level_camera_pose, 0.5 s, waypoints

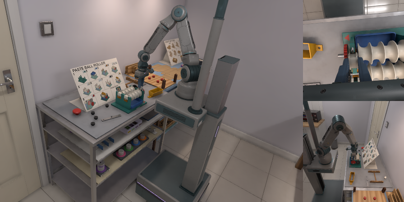R -4 648 1399, 0 100 0, -58 0 -81, 18. Base. Camera 804, 6 48 88, 99 -12 0
R499662600500600500442500419018 B500500500

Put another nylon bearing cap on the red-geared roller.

R499664600500600500440500420000
